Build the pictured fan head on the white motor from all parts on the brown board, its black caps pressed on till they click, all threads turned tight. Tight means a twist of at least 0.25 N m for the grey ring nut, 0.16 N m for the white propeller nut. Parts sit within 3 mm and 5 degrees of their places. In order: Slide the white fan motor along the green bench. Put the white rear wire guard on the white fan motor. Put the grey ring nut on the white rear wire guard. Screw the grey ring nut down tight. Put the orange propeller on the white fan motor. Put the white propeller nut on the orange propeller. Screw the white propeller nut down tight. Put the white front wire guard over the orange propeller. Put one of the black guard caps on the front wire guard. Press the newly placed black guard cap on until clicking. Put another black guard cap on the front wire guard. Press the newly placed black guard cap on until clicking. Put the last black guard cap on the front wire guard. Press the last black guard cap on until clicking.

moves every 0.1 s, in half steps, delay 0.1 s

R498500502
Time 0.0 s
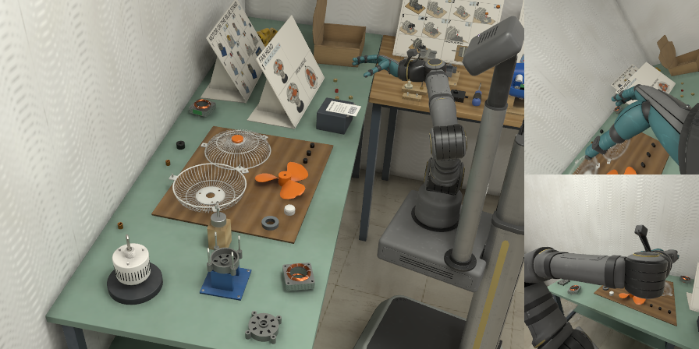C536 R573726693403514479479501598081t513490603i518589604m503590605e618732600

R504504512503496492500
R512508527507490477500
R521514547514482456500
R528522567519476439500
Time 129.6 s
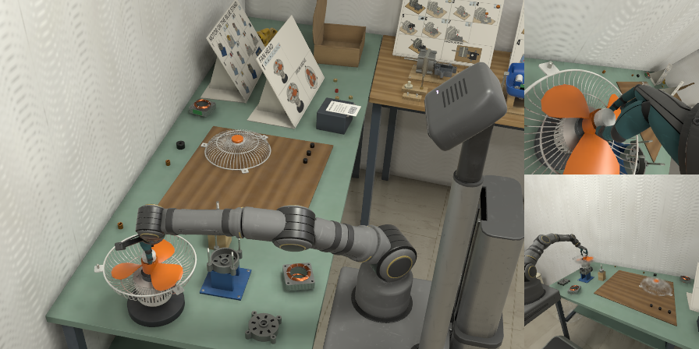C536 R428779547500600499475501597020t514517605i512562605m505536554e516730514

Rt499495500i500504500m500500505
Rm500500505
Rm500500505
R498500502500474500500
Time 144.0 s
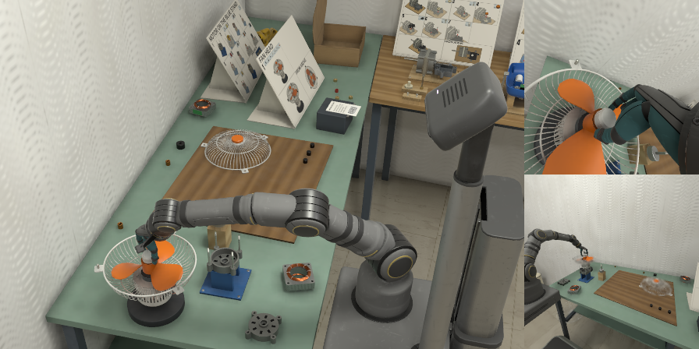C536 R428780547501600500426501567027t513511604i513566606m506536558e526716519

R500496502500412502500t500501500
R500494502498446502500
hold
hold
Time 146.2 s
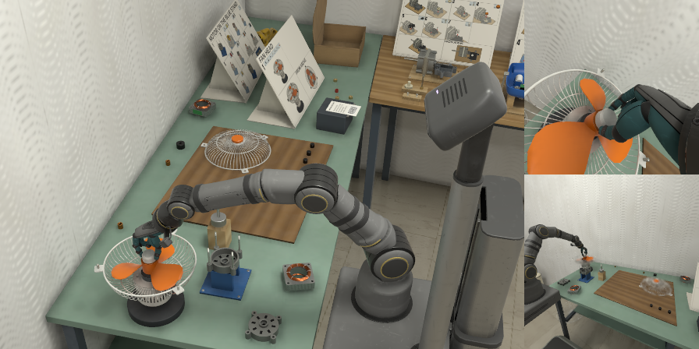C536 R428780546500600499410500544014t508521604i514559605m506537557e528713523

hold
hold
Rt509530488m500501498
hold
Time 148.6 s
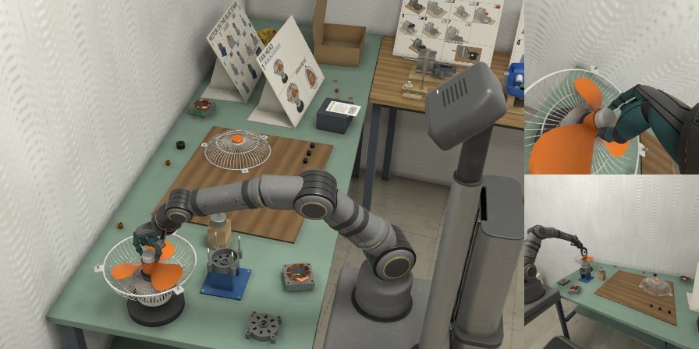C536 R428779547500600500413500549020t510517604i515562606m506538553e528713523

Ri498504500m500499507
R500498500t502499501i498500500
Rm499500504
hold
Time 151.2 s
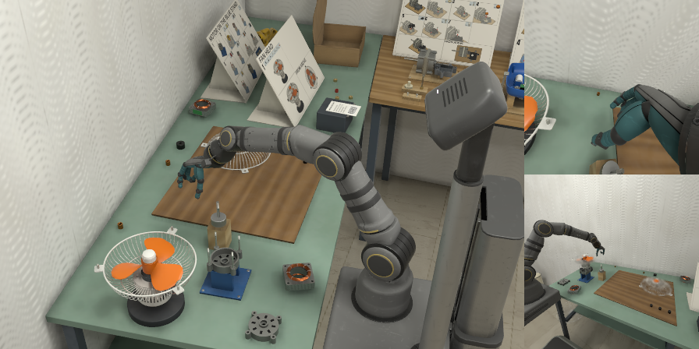C536 R449768599475593473427500569037t512505605i513573606m505536562e541707548

B500478500
B500466500
B500455500
B500447500
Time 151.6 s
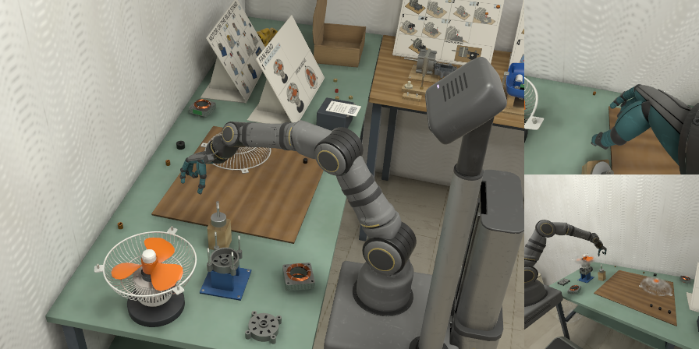C536 R451768609475593473427500569037t512505605i513573606m505536562e544707560

B500439500
B500434500
B500430501
B500429501
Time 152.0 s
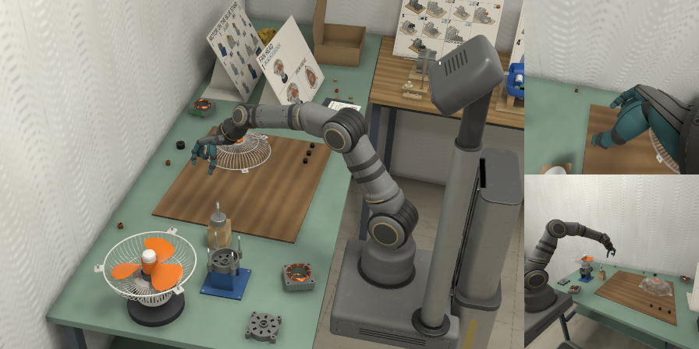C536 R458768633475593473427500569037t512505605i513573606m505536562e551707586

B500431500
B500434500
B500440500
B500447500
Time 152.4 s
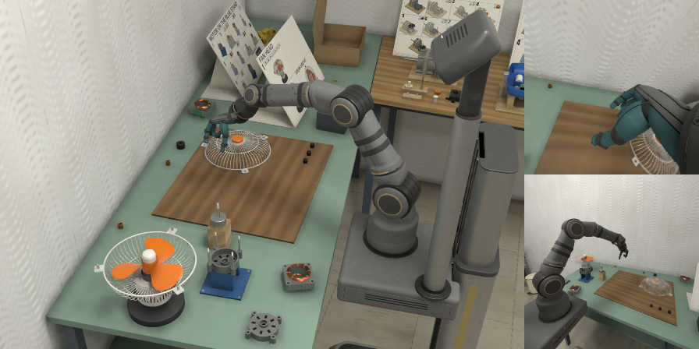C536 R464768660475593473427500569037t512505605i513573606m505536562e557707612

B500457500
B500467500
B500479500
hold
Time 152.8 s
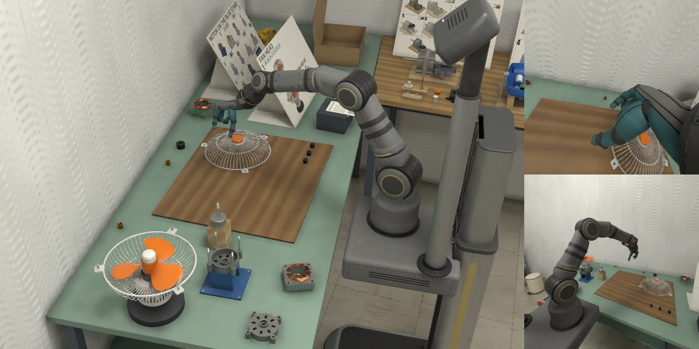C536 R468768677475593473427501569037t512505605i513573606m505536562e561707626

hold
hold
hold
hold
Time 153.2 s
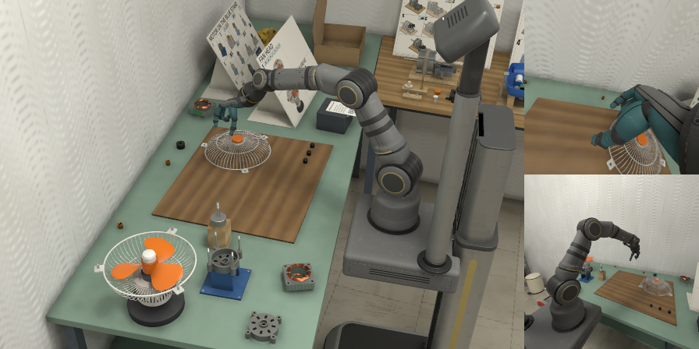C536 R469768677475593473427500569037t512505605i513573606m505536562e561707626

hold
hold
R509508523496504503500
R519518548493508507500
R534530580490512512500
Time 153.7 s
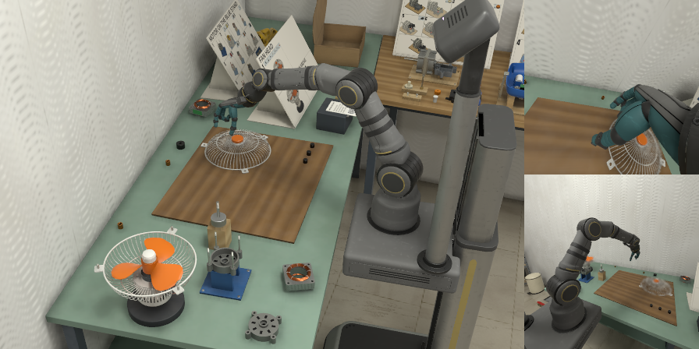C536 R469769679474593473428501569037t512505605i513573606m505536562e561707628

R543538599486514516500
R549546616485518518500
R553550626483520521500
R555552629483520521500
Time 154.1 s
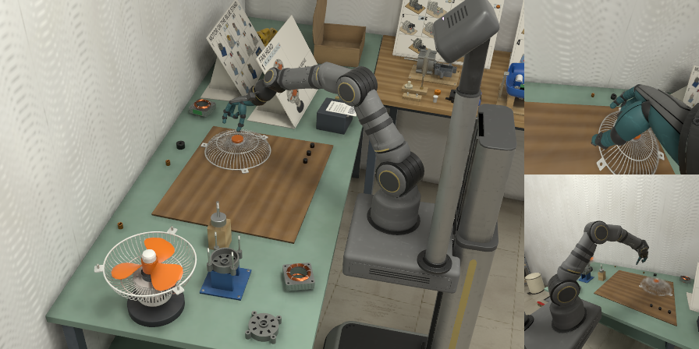C536 R476776696463587468435500576037t512505605i513573606m505536562e563712639

R555554627485520522500
R554556621487520522500
R549562610489518520500
R539572587490514516500
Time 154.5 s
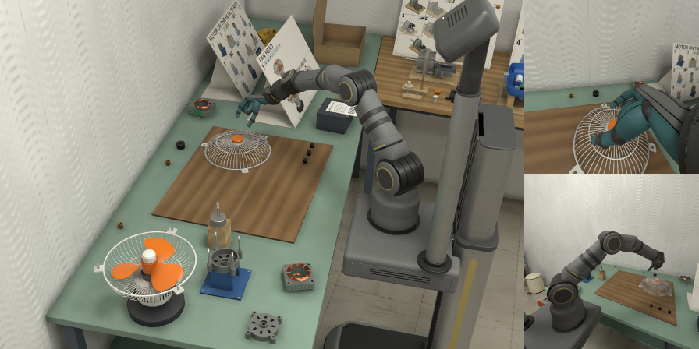C536 R485785718449579465444500583037t512505605i513573606m505536562e566723654

R525580561494510511500
R513578532497506507500
R504568514
R500542502
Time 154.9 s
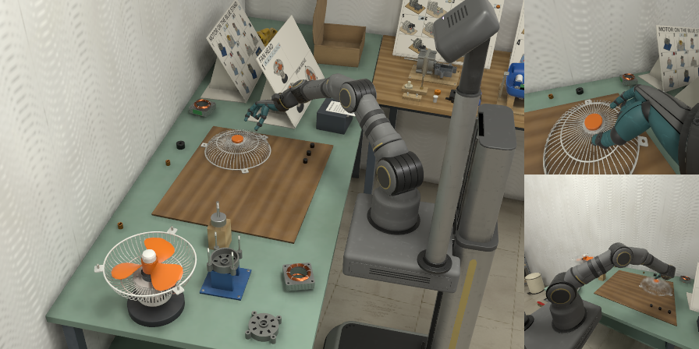C536 R489798728442574465448500586037t512505605i513573606m505536562e567734661

R500520498
hold
hold
hold
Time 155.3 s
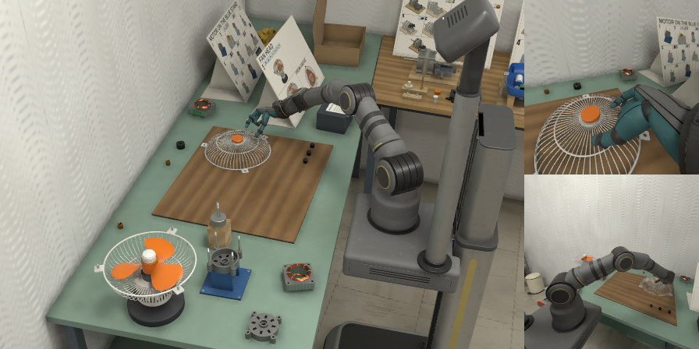C536 R489802728442574465449500586037t512505605i513573606m505536562e567735662

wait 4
R498500500
hold
hold
hold
R480506499
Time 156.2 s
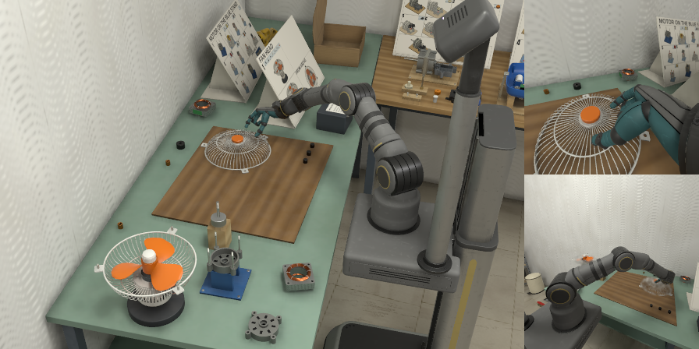C536 R489802728442574465449500586037t512505605i513573606m505536562e567735662

R458512500
R443520500
R445524498i500498500
R454528493t501502500i500496500
